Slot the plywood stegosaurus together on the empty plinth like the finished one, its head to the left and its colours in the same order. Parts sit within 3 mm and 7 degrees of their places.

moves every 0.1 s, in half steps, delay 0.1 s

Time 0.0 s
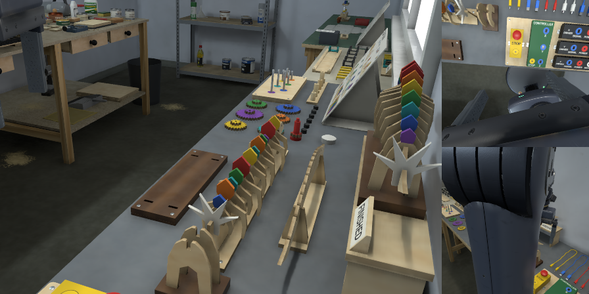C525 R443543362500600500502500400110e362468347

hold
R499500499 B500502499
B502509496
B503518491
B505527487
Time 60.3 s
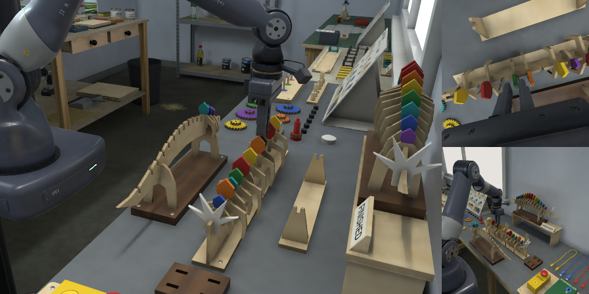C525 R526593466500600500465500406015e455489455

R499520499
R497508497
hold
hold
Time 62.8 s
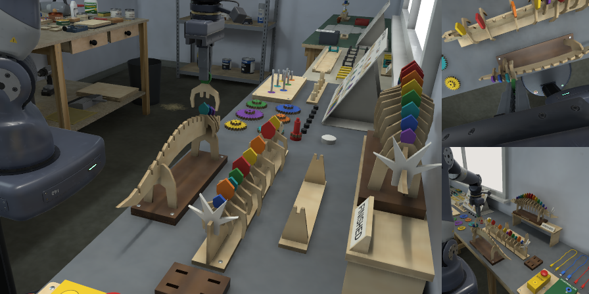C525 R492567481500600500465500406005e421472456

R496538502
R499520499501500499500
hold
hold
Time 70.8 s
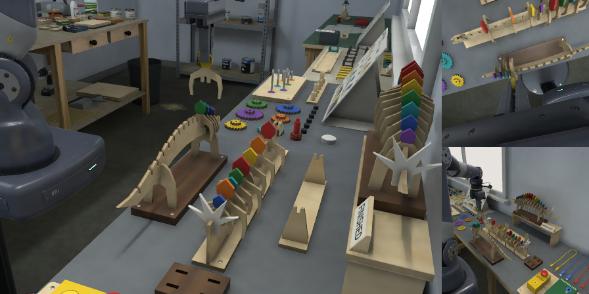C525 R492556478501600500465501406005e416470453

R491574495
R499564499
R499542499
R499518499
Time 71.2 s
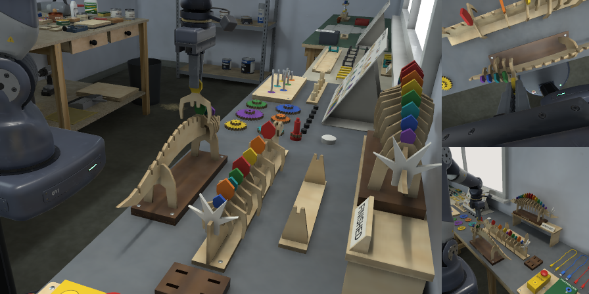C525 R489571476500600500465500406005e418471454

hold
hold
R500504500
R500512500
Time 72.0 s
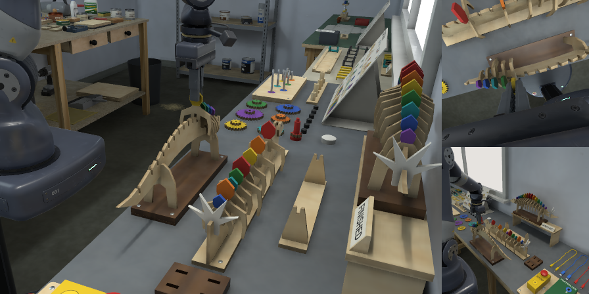C525 R489578476500600500465500406005e422472455

R500522497
R499518499
hold
hold
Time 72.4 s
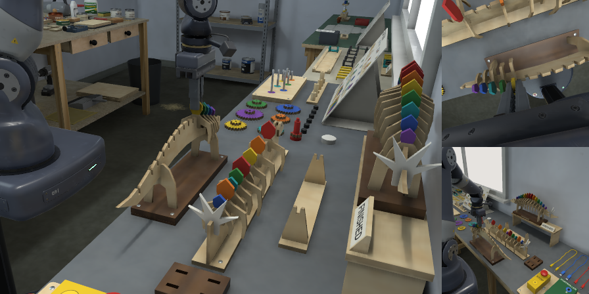C525 R489582476500600500465500406005e424473456

R499500499
hold
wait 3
R499500499500500500510
hold
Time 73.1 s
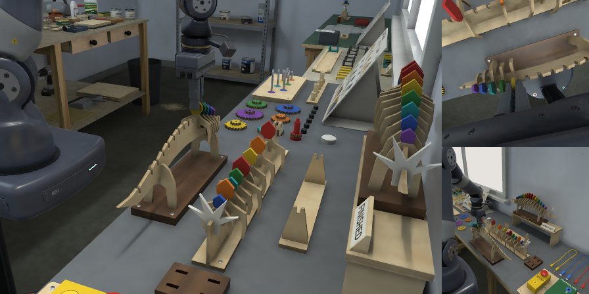C525 R489582476500600500465500406005e425473456

hold
hold
hold
R499486499
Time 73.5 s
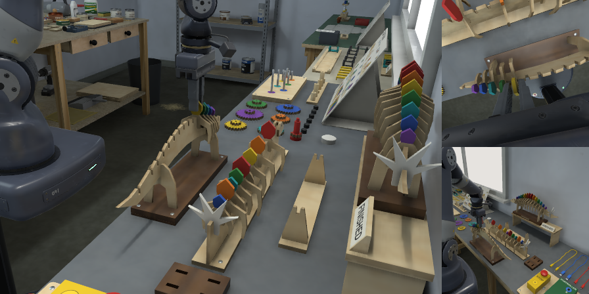C525 R489583476500600500465500406015e425473456

R499464499
R499440499
R500424497
R514440491
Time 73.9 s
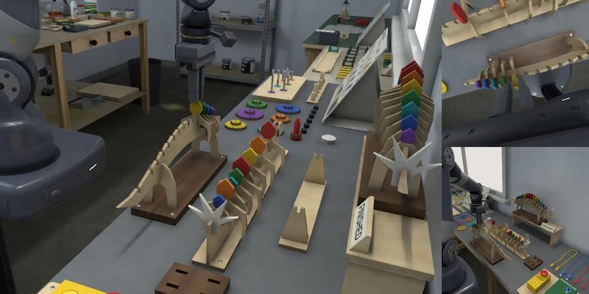C525 R489575477500600500465500406015e421472455

R534470480
R559504467
R576530458
R586546453
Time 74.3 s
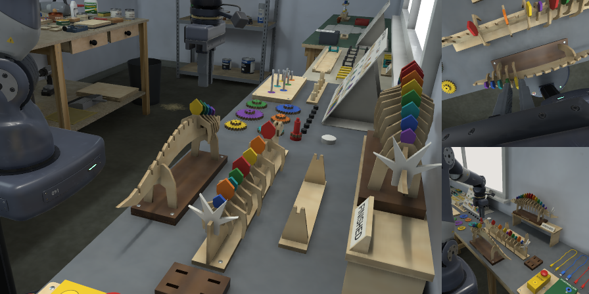C525 R496568473500600500465500406015e423472454

R586548453
R583546456
R577542460
R559540467
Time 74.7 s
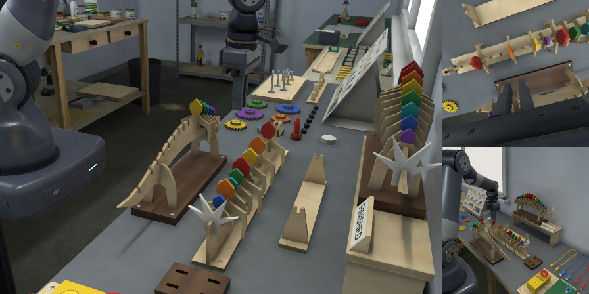C525 R515578463500600500465500406015e441480453

R530536482
R510522492
R500508497
R499500499
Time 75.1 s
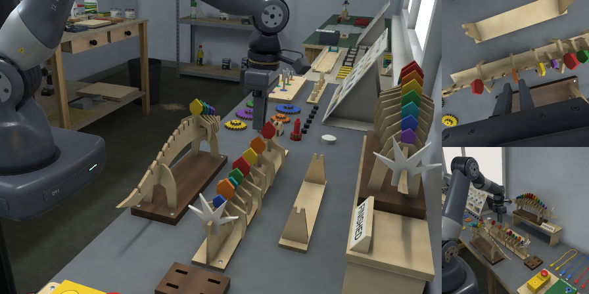C525 R524586459500600500465500406015e450485452

hold
hold
R497508500
R497522500
R499534499
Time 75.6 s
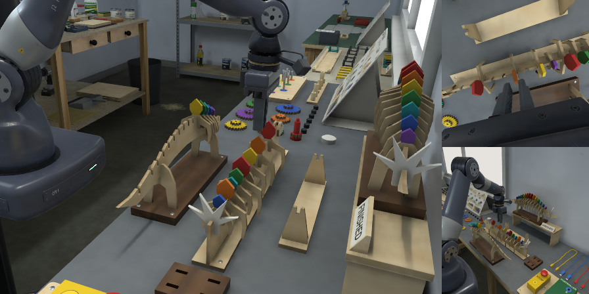C525 R524587459500600500465500406015e451486452

R499538499
R499532499
R497524497
R497514497
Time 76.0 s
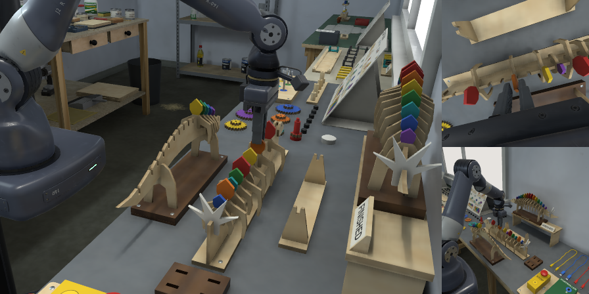C525 R524594459500600500465500406015e454488452

hold
hold
R497498500500500500485
hold
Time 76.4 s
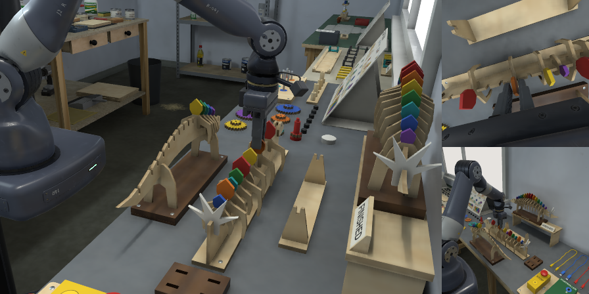C525 R524597459500600500465500406015e455489452

hold
R499498499
hold
hold
R499478499
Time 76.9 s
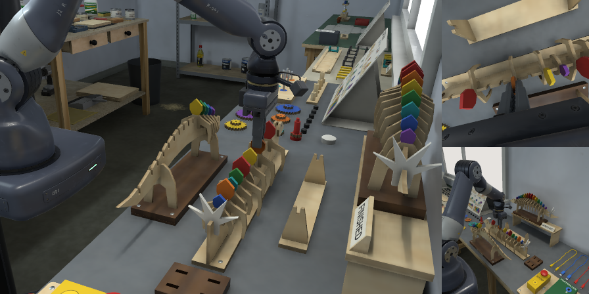C525 R524596459500600500465500406005e455489452

R499454499
R496426499
R493410499
R482400505
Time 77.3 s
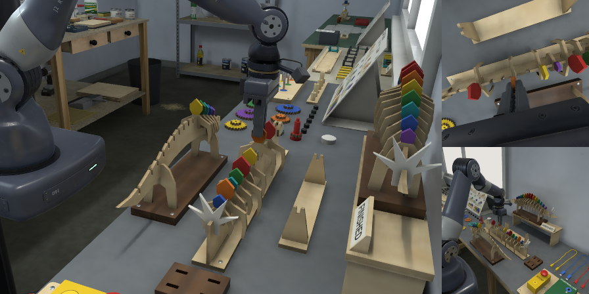C525 R524588459500600500465500406005e451486452

R466406510
R446416515
R429432522
R416446527
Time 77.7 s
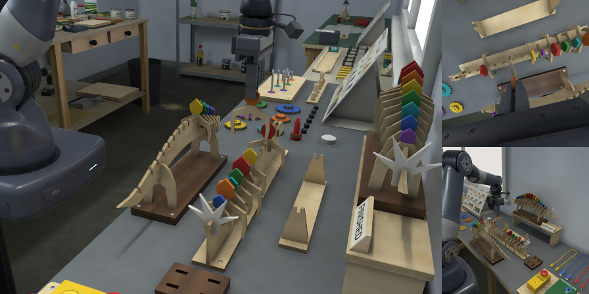C525 R517568461501600500465500406005e438478452

R411462527
R406480528
R409500528
R429532522
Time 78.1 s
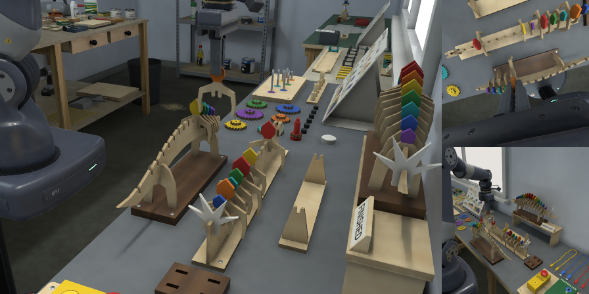C525 R497559467501600500465500406005e419471452

R453556514
R478554507
R493540502
R499520499
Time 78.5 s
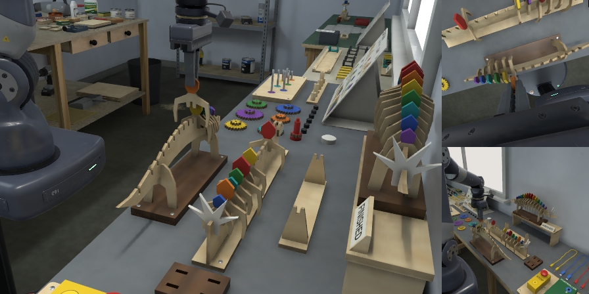C525 R486568471500600500465500406005e414470452

hold
hold
R501498499
R501500499
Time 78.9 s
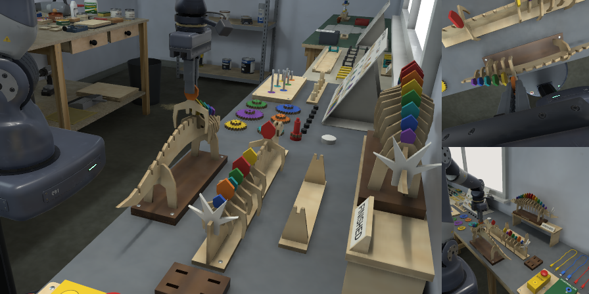C525 R486571471500600500465500406005e415470452

R500506500
R500512500
R500516500
R499522499
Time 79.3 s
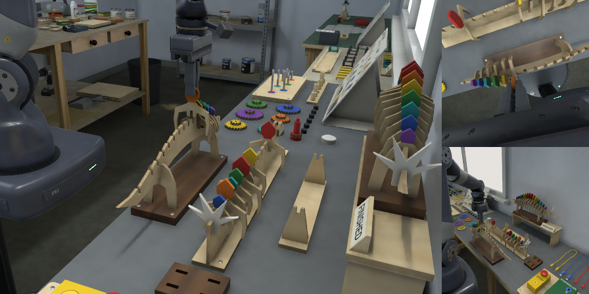C525 R487573471500600500465500406005e417470452

R499526499
R499526499
R500522497
R499518499
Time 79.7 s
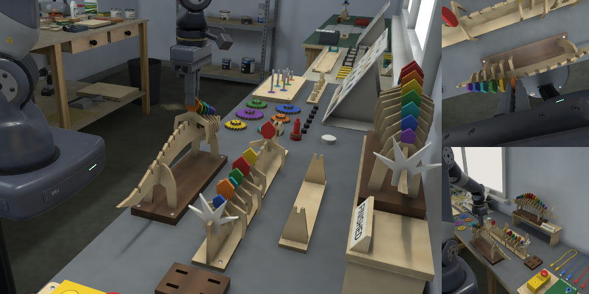C525 R487578471500600500465500406005e420471453

R499510499
hold
hold
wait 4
R499500499501500499510
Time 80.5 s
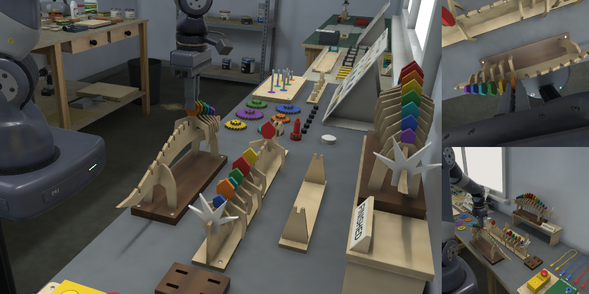C525 R487580471500600500465500406005e421472454

hold
hold
hold
R499498499
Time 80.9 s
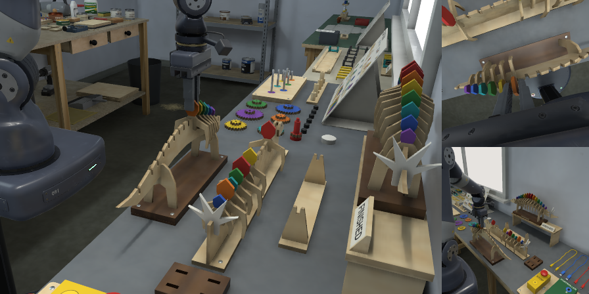C525 R487580471501600500465501406015e421472453

R499482499
R499462499
R499442499
R501428499
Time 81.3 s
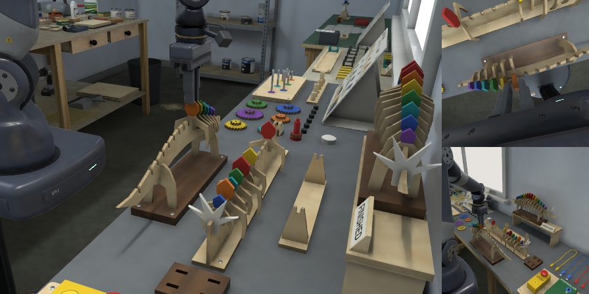C525 R487575471501600500465501406015e418471453

R514442502
R534468504
R559500510
R579524515
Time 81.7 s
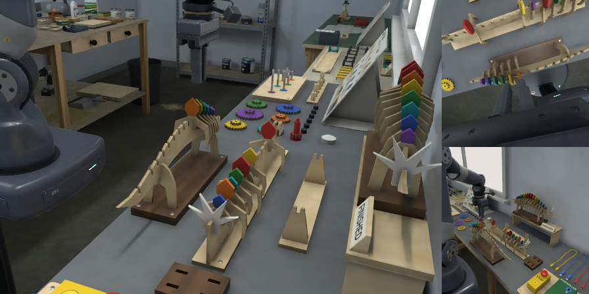C525 R492565472501600500465501406015e416470452

R589538516
R591542515
R590540517500500500500
R590540517
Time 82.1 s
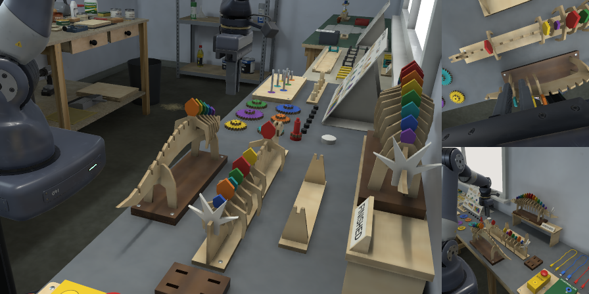C525 R512573476500600500465500406015e435477457

R584540514
R577536513
R551532509
R523528505
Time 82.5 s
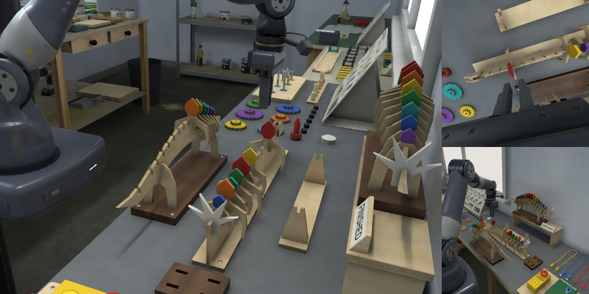C525 R530582479499600500465500406015e453488461

R506516500
R500506500
hold
hold
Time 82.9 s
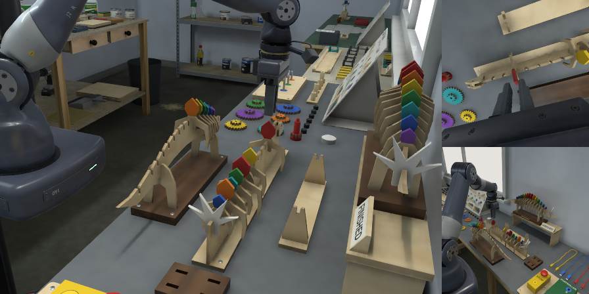C525 R532585480500600500465500406015e457492461

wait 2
R499512499
R499528499
R497538497
R496536499
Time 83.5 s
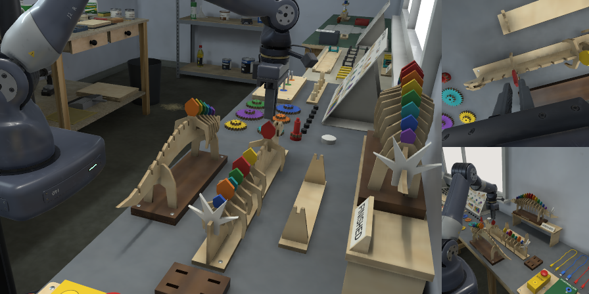C525 R532588480500600500465500406015e458493462

R496530499
R499520499
R499510499
hold
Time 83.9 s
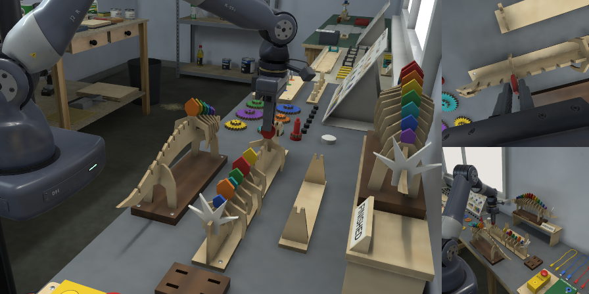C525 R532595480500600500465500406015e460495462

hold
R499498499500500500485
hold
hold
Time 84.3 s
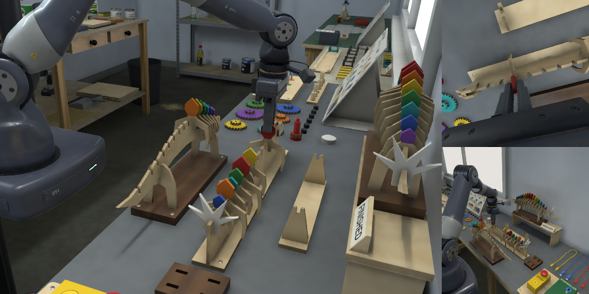C525 R532595480500600500465500406006e460495462

hold
hold
hold
R497476500
R496448499
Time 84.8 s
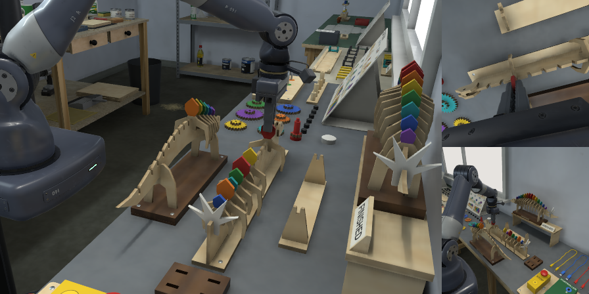C525 R532595480500600500465500406005e460495462

R494420497
R493402496
R477396493
R460398488
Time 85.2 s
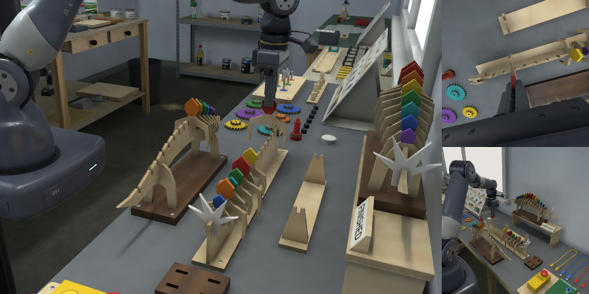C525 R530577479500600500465500406005e455490461

R443406483
R431416478
R422424475
R417432473
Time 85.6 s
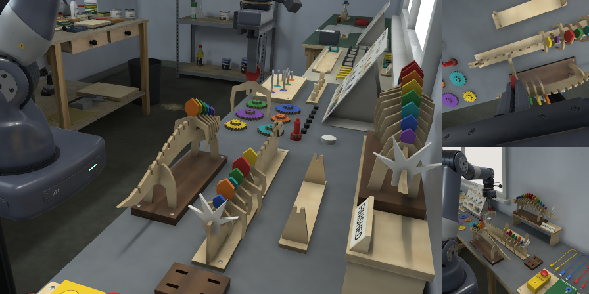C525 R518557475501600500465501406005e440479457

R409438472
R408448470
R404466469
R407490469
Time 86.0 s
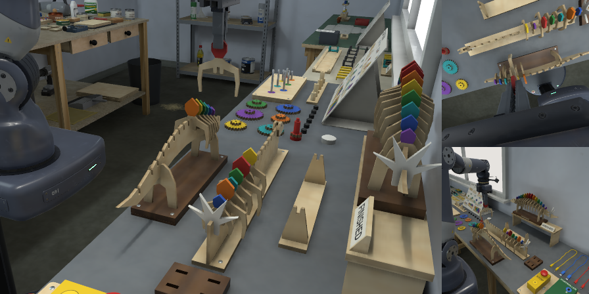C525 R498545469501600500465501406005e420471452

R428534478
R454572485
R480590492
R494592497
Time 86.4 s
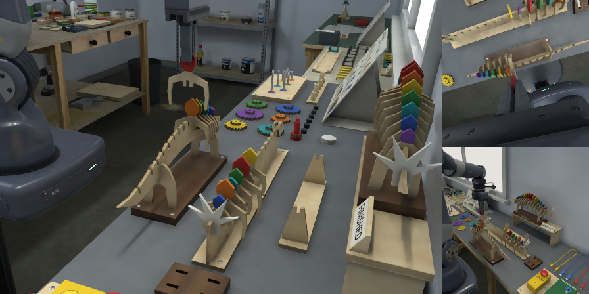C525 R484555465500600500465500406005e406469449

R499572499
R499548499
R499520499
R499506499
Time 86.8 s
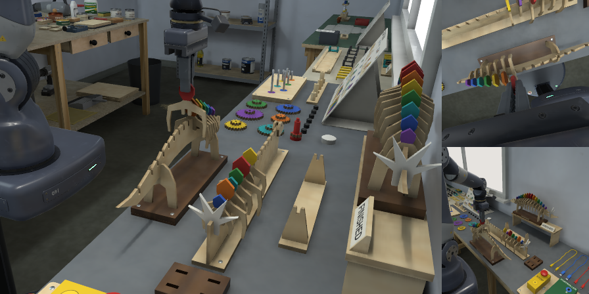C525 R484569465500600500465500406005e412469450

hold
hold
R501504499
R503510500
R501518499
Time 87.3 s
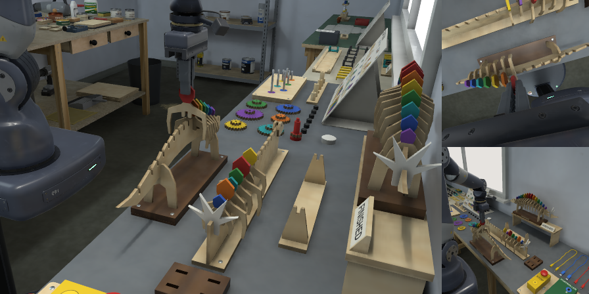C525 R484570465500600500465500406005e412470450

R500522500
R499526499
R499528499
R499524499
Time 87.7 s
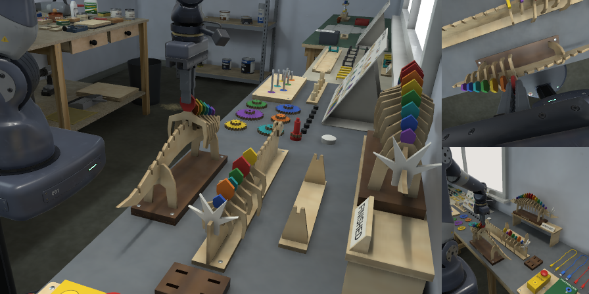C525 R485575465500600500465500406005e415470451

R499518499
R499510499
hold
hold
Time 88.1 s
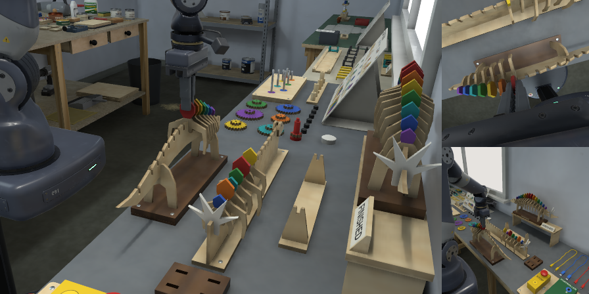C525 R485579465500600500465500406005e418471451

hold
R499500499500500500510
hold
hold
hold
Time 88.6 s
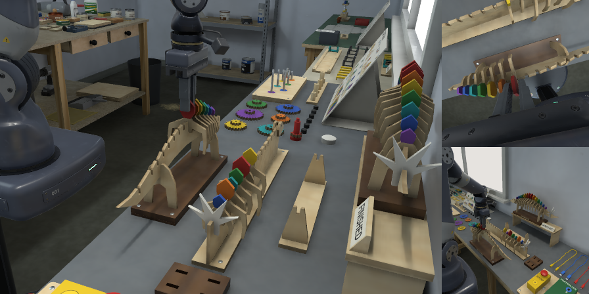C525 R485579465500600500465500406015e418471451

R499488499
R499470499
R499454499
R499442499
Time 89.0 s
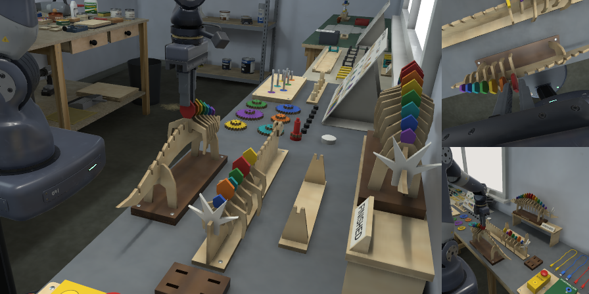C525 R485575465500600500465500406015e416470451

R508452491
R523476478
R538506464
R550532454
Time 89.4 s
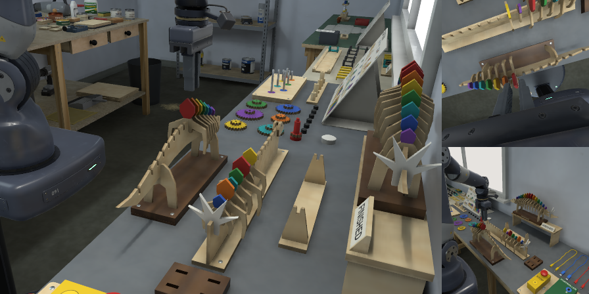C525 R488567462500600500465500406015e413470450

R558546445
R561548442
R562548440
R561548442
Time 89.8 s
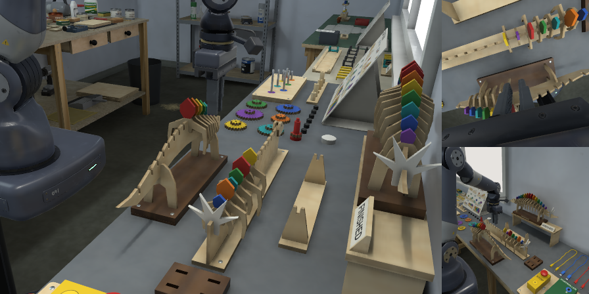C525 R501577450500600500465500406015e427473449

R558546445
R554544449
R539538463
R520532481
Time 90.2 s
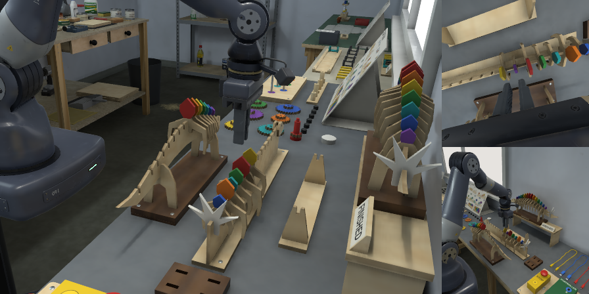C525 R514587439499600500465500406015e443480444

R507522493
R500510497
hold
hold
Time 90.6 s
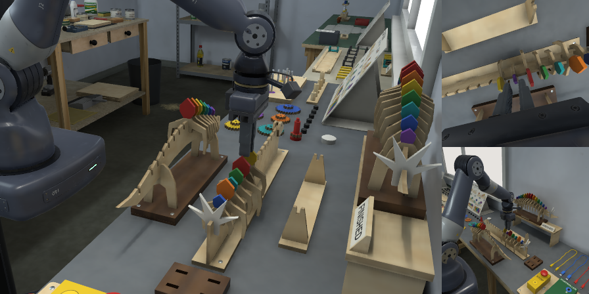C525 R516591437500600500465500406015e447483443

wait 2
R497510500
R497522500
R500532500
R500532500
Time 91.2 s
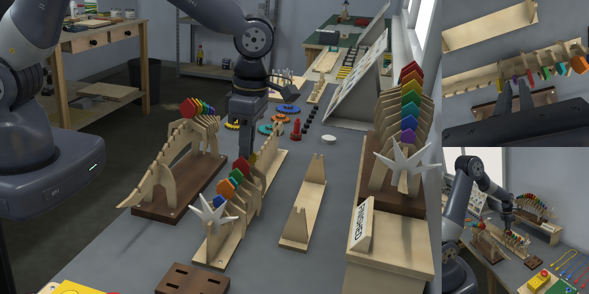C525 R516593438500600500465500406015e448484443

R497526500
R497516500
R499508499
hold
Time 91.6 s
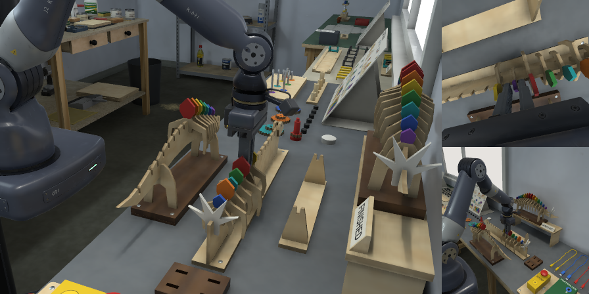C525 R516599438500600500465500406015e451486443

hold
R499498499500500500485
hold
hold
